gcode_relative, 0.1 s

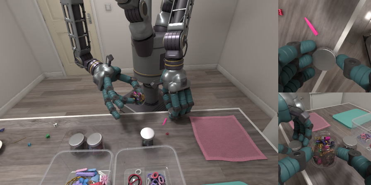R 401 -608 151, 93 15 -34, 19 -98 7, 48, tips 0 -40 232, 37 124 232, 0 36 234, -37 125 232. L 529 -450 30, 14 -6 -99, -92 37 -15, 54, tips 0 41 231, 37 -32 233, 0 -41 235, -37 -36 234. Camera 788 -952 539, -58 57 -58, 72 69 -5

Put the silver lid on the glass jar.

T1 G91 G1 X0.0 Y0.0 Z0.0 A0.0 B0.0 C0.0 S33.2
T2 G91 G1 X0.1 Y-0.5 Z5.2 A0.0 B0.0 C0.0 S38.7
